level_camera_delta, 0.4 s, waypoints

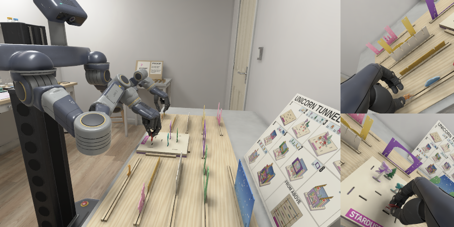R -72 326 784, 6 100 -1, 99 -6 -15, 0, tips 15 40 124, 24 52 126, 7 53 125, -10 42 56, -22 41 51. L -45 330 1149, 7 100 -1, -99 7 14, 13, tips 15 -33 125, 24 -61 126, 6 -61 125, -10 -40 66, -22 -39 60. Base. Camera 1197, 0 29 96, 100 -1 0

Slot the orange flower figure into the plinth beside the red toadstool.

R500503500500500500500t502513495i498494497m499493497r500500500l500500500 L500501500500500500499t500500500i500500500m500500500r500500499l500500499 B500500500
